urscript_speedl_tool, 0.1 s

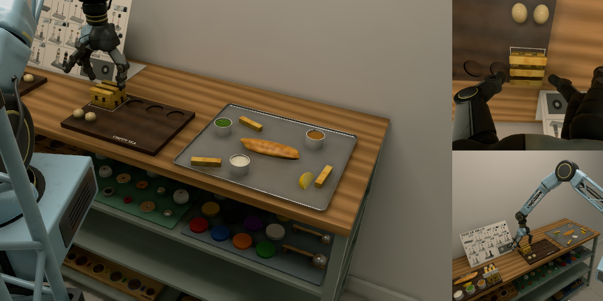R -368 638 1237, -2 100 1, -90 -2 43, 85, tips 0 -56 176, 30 124 158, 0 53 178, -30 123 159. Camera 1600, 0 60 80, 100 -1 0

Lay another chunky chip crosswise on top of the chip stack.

speedl(in_tool([0.001, -0.014, -0.019, 0.00, 0.00, 0.05]), a=5)
rq_move(113)
set_thumb([0.000, 0.024, 0.000])
set_index([0.000, 0.000, 0.000])
set_middle([0.000, -0.025, 0.000])
set_ring([0.000, 0.000, 0.000])
